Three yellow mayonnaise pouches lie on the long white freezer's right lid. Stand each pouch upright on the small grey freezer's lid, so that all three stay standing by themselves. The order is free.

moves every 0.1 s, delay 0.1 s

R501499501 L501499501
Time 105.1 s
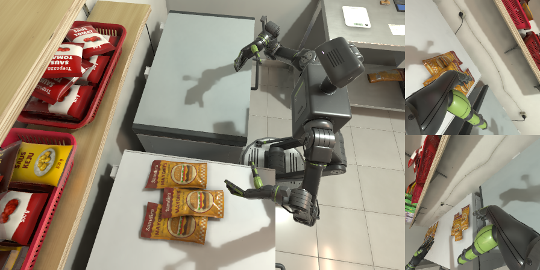C563 R546711451488512401410540516096t515488623i521606624m504606625r487607622l472604602e600760526 L527711318453518586578463550096t515512623i521394624m504394625r487393622l472396602e601763289

Lt500501499i500498499
Lt500508497i500491496m500495498r500498499
R500500501 Lt499515492i500484491m500490494r500492495l499495497
Lt501520487i500478485m500481487r500485490l499489492
Lt502517486m500481486r500483488l498482484
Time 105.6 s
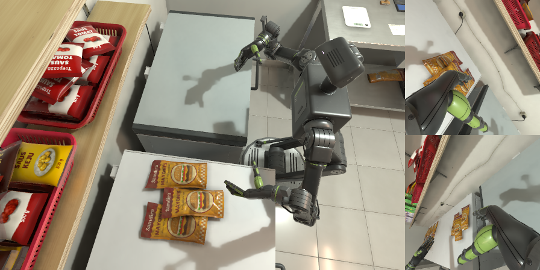C563 R546711451488513401410540516096t515488623i521606624m504606625r487607622l472604602e600760526 L527711318453518586578463550096t515519620i521389622m504389623r487391620l472395602e602763289

Lt500510490i500489489l499486487
Lt499506494m500493494r500492494
Lr500494495l499496495
Ll499497496
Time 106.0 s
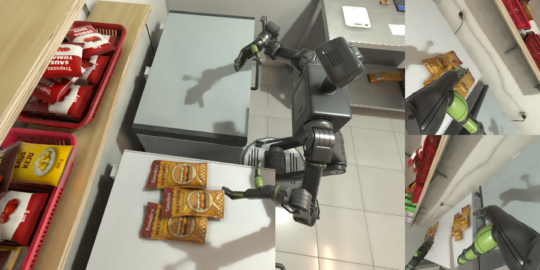C563 R546711451488513401410540516096t515488623i521606624m504606625r487607622l472604602e600760526 L527711318453518586578463550096t515536607i521371608m504371609r487374608l470378587e602763289

Le495502502
Le487505506
Le482507509
Le481506510
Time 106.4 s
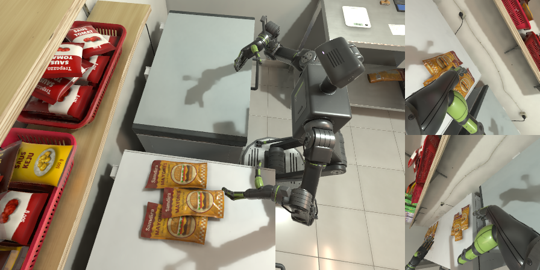C563 R546711451488513401410540516096t515488623i521606624m504606625r487607622l472604602e600760526 L527711318453518586578463550096t515536606i521370607m504370608r487370605l470376585e599764290

Le481506510
R500499501t500505501i500495501m500495500r500495500l500497502 L498499502499500500500e482503509
R497498503502503499500 L490497505497498499500e488494500
R493496507505506498500i500494501m500495500r500495500l500497502 L480497509493495497500e495484491
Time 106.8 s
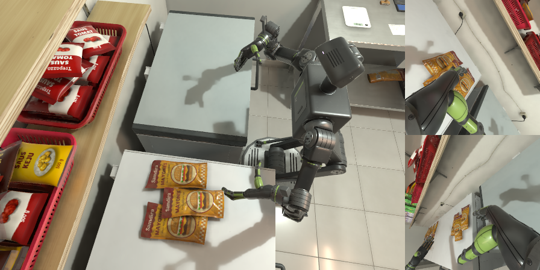C563 R546711451488513401410540516096t515489623i521604625m504605625r487606622l472604603e600760526 L527711318453519586578464551096t515536606i521370607m504370608r487369605l470376585e591766294

R489495511508509498500t500503501i500499500m500499500r500496500l500497502 L469499513490493495500
R486494514510512497500t500507501i500497500m500499500 L461502517487491495500
R484495516511513497500t500502500i499500500 L458509518486490495500
R484494516511512497500t500505501i500498501m500498500 L460514518486490495500e492464487
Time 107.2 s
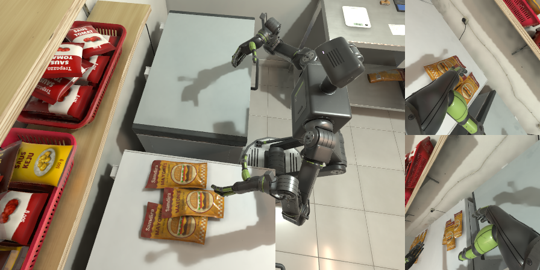C563 R540710456476524406415541532090t515495625i521599625m504601625r488599622l472600605e597750530 L513712323447534578571467563096t515536606i521370607m504370608r487369605l470376585e589756288

R486494515511512497500t500508501i500495501m500496500 L463518516487490495500e483473496
R487494515510512497500t500498500i501500500m500498500 L466521514487490495500e472489508
R487495515510512497500 L467524514487490495500e464500518
R487495516511512497500i500503499 L467527516486491495500
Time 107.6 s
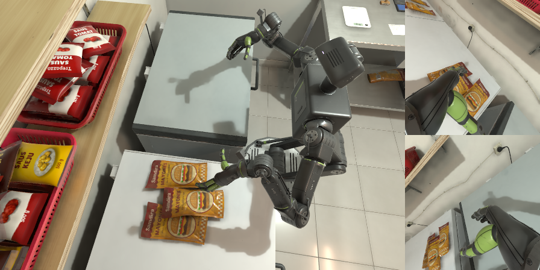C563 R533708463461541417424537554080t515502626i521595626m504598625r488599622l472599605e592739531 L496721329440553560558476578096t515536606i521370607m504369608r487369605l470376585e581744287

R488495517511513497500e491476499 L468530516486491495500
R489495517511513497500e495474501 L470531515486490495500
R490495518511513497500e499471502 L472533515486490495500
R491496519511513497500e499474501 L473534514486490495500
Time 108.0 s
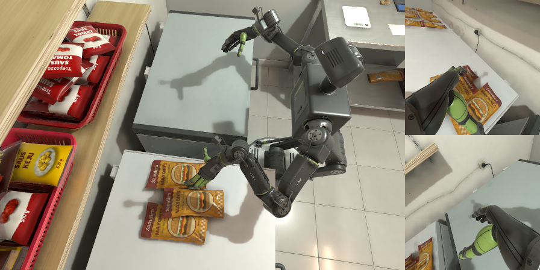C563 R526707471450556434438530573088t515495625i521598625m504598625r488599622l472599605e589728531 L481735335438569539544490589096t515536606i521370607m504369608r487369605l470376585e566747297

R492497519510512497500e500477500 L474535513486490495500e485504517
R493498520510512496500e501478500 L475537513486490495500e477508532
R496497520511513497500e501478500 L476537512486490494500e477513538
R498499521511513497500e502481499 L477540513486491494500e480514540
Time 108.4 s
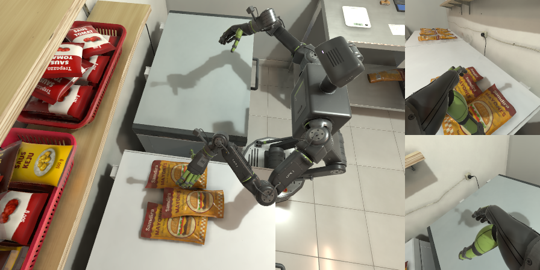C563 R522706480442568454455520587088t515495625i521598625m504598625r488599622l472599605e589717531 L469751339440579514530507595096t515536606i521370607m504369608r487369605l470376585e555749310

R501499521511512497500e504482500 L480536510487491495500
R504500520511512497500e506482501 L484534509488492496500
R506501515509510497500e508480501 L489527506491494497500
R505501510506507498500e509482501 L494522504493495497500
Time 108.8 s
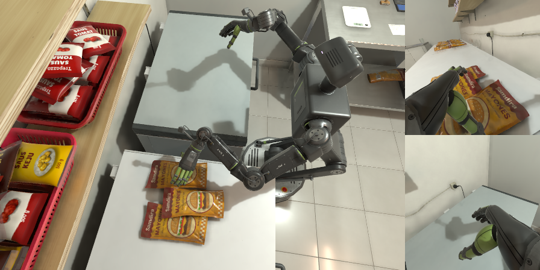C563 R521707491439577478473506596088t515495625i521598625m504598625r488599622l472599605e591709532 L459768343447584489518524595096t515536606i521370607m504369608r487369605l470376585e548753326

R504500505504504499500e505491501 L498512501
Re501497500 L500503500
hold
L502500500500500500500
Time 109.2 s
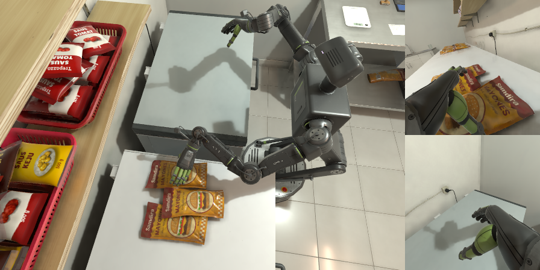C563 R523708494440579488480500598088t515495625i521598625m504598625r488599622l472599605e593704532 L457774344450585482515529594096t515536606i521370607m504369608r487369605l470376585e546754331

hold
L501499500
hold
R502498499 L501498499
hold
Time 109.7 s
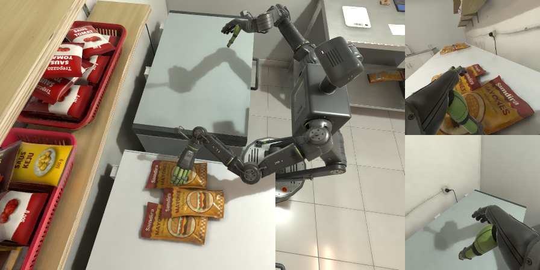C563 R523708494440579488480500598088t515495625i521598625m504598625r488599622l472599605e593704532 L457775344450585482515529594096t515536606i521370607m504369608r487369605l470376585e546754331

hold
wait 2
L501502499
L501504499
L501505500
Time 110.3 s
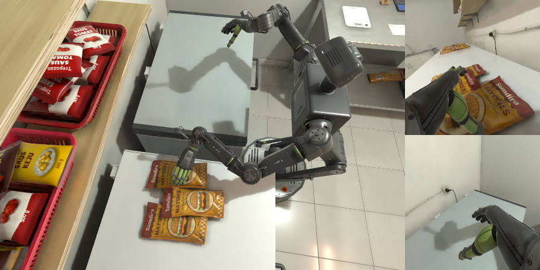C563 R523707494440579488480500598088t515495625i521598625m504598625r488599622l472599605e593704532 L457775344450585482515529594096t515536606i521370607m504369608r487369605l470376585e546755331

L501504500
L501504500
L501504499
L501504499
